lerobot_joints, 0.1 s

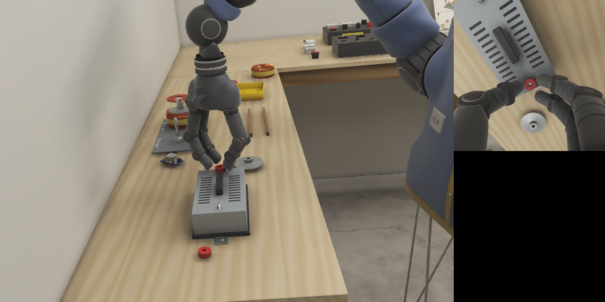R joints 147 13 -130 112 -47 42 -132, 658 1 83, 1 1 -100, 73 -68 0, 18, tips 0 -20 177, 15 20 178, -15 20 178. Torso joints 445. Camera 756 906 494, -11 -91 -40, -98 16 -9
{"j1.pos": 147.0, "j2.pos": 13.3, "j3.pos": -130.2, "j4.pos": 111.7, "j5.pos": -47.5, "j6.pos": 42.4, "j7.pos": -132.4, "grip.pos": 12, "thumb_x.pos": 0.0, "thumb_y.pos": -20.3, "thumb_z.pos": 177.2, "index_x.pos": 15.2, "index_y.pos": 20.2, "index_z.pos": 177.6, "middle_x.pos": -15.2, "middle_y.pos": 19.7, "middle_z.pos": 177.5, "t1.pos": 445.0}

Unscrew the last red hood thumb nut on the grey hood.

{"j1.pos": 143.9, "j2.pos": 14.8, "j3.pos": -125.6, "j4.pos": 110.8, "j5.pos": -54.2, "j6.pos": 41.8, "j7.pos": -108.1, "grip.pos": 16, "thumb_x.pos": 0.0, "thumb_y.pos": -24.3, "thumb_z.pos": 176.2, "index_x.pos": 15.2, "index_y.pos": 23.1, "index_z.pos": 177.7, "middle_x.pos": -15.2, "middle_y.pos": 22.5, "middle_z.pos": 177.6, "t1.pos": 444.7}
